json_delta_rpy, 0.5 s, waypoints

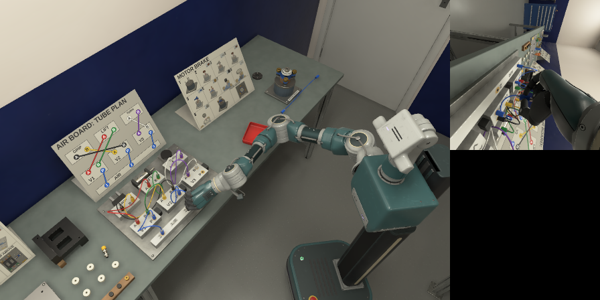R 700 -161 936, 68 -46 -57, 56 83 0, 2, tips 16 33 108, 19 56 109, 7 45 63, -10 43 56, -22 42 51. Base. Camera 638 520 2100, -8 -61 -79, -99 12 0

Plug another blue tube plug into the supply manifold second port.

{"arm": {"position": {"x": 6.7, "y": -6.4, "z": -28.1}, "rotation": {"roll": 0.1, "pitch": -0.1, "yaw": 0.2}, "grip": 0.00, "thumb": {"thumb_x": 2.1, "thumb_y": 7.9, "thumb_z": -4.8}, "index": {"index_x": 1.6, "index_y": -8.0, "index_z": -5.1}, "middle": {"middle_x": 0.0, "middle_y": -0.8, "middle_z": 0.6}, "ring": {"ring_x": -0.1, "ring_y": -0.3, "ring_z": 0.0}, "little": {"little_x": 0.5, "little_y": -0.4, "little_z": 0.2}}, "base": {"forward": 0.1, "left": 0.1, "turn_left": 0.0}}
